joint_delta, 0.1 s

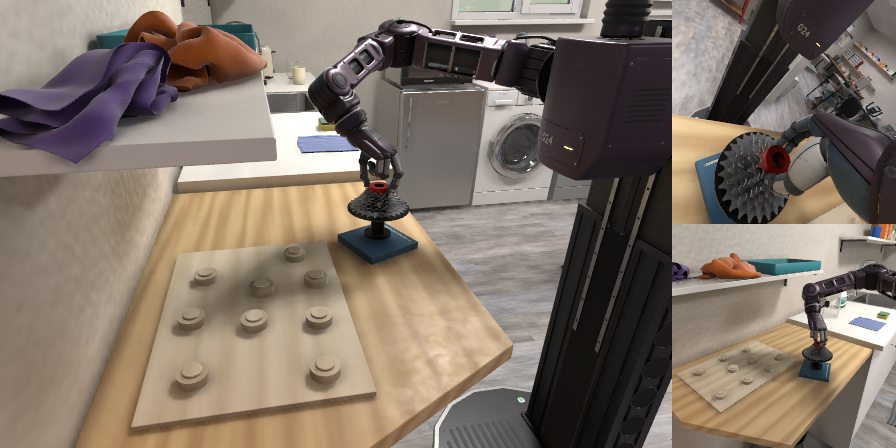R joints 102 37 -113 91 139 -80 -102, 422 -99 1018, -2 1 -100, -81 59 2, 36, tips 13 15 104, 20 63 105, 5 63 106, -8 34 56, -18 33 50. Torso joints 703. Base. Camera 643 704 1335, -15 -89 -44, -99 17 0

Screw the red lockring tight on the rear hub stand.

R501510499508501517521486t500501500i499500500m500498499r500500500l501499500 B500500500
